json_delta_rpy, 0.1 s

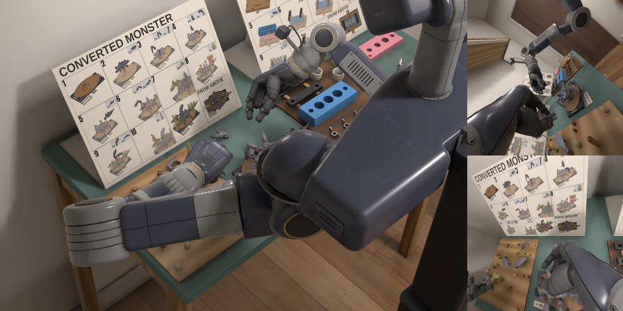R 484 -88 140, -31 77 -56, 88 1 -47, 7, tips 15 31 124, 16 63 125, 7 43 75, -10 40 66, -21 39 59. L 418 79 134, 36 -40 -84, -8 89 -46, 1, tips 14 -34 125, 16 -56 127, 6 -44 67, -10 -41 59, -21 -40 54. Base. Camera -402 787 1345, 50 -46 -73, -66 -75 1

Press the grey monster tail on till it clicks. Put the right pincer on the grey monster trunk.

{"right": {"position": {"x": 3.5, "y": 9.5, "z": 1.4}, "rotation": {"roll": 1.9, "pitch": 5.7, "yaw": -2.1}}, "left": {"position": {"x": 6.1, "y": -1.6, "z": -0.2}, "rotation": {"roll": 2.1, "pitch": -5.1, "yaw": -4.9}, "grip": 0.00}}
